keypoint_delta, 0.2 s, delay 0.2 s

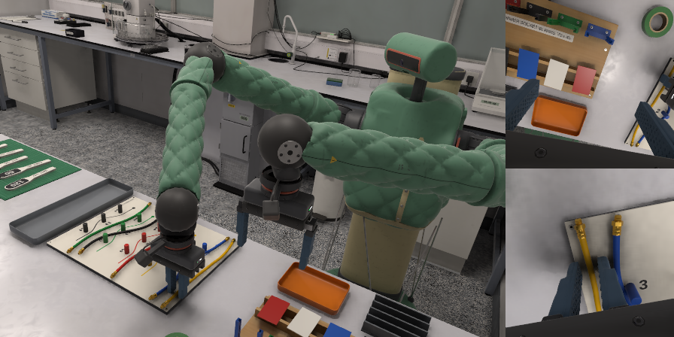R -114 639 674, 0 100 0, -88 0 47, 20. L 72 437 575, 0 100 0, -90 0 44, 110. Camera 653, 4 44 90, 100 -8 0

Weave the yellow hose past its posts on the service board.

R500501499482500509517500490 L499501499501500500501500500
